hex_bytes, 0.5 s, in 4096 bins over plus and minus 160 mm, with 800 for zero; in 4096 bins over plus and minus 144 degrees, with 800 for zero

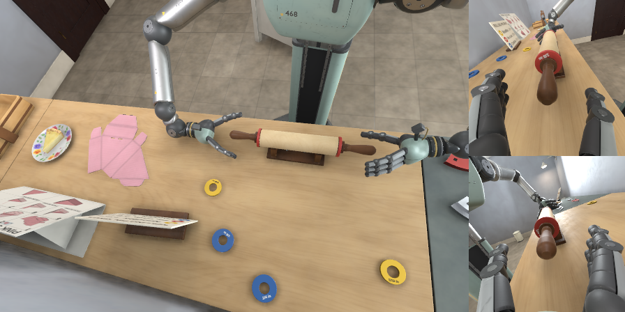R -126 726 435, 97 -1 -23, -22 28 -93, 126, tips 0 -76 145, 23 74 147, 0 74 147, -23 74 147. L 300 728 335, -96 25 13, 20 28 94, 126, tips 0 75 145, 23 -74 147, 0 -74 147, -23 -74 147. Base. Camera 806, -15 89 43, 99 17 0

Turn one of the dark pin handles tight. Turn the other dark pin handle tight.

80080080080080080000080080080080080080080080080080080080080480380A800800800000800800800800800800800800800800800800800800800
